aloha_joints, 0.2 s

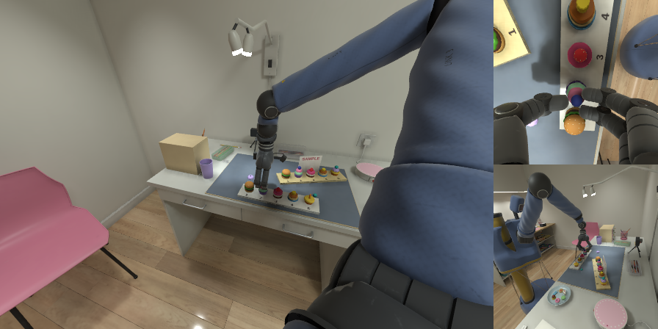R joints -17 131 7 127 -54 21 18, 554 -481 71, 0 0 -100, -57 82 0, 17, tips 0 -22 159, 15 18 160, -15 16 160. Torso joints 445. Base. Head -37 31. Camera 125 -61 534, 68 -52 -52, -60 -80 0
[-0.303, 2.281, 0.122, 2.221, -0.948, 0.375, 0.323, 0.11, 0.000, -0.022, 0.159, 0.015, 0.018, 0.160, -0.015, 0.016, 0.160, 0.445, 0.000, 0.000, 0.000, -0.650, 0.540]

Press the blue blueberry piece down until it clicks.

[-0.303, 2.281, 0.122, 2.221, -0.948, 0.375, 0.322, 0.13, 0.000, -0.023, 0.159, 0.015, 0.021, 0.160, -0.015, 0.020, 0.160, 0.445, 0.000, 0.000, 0.000, -0.647, 0.542]
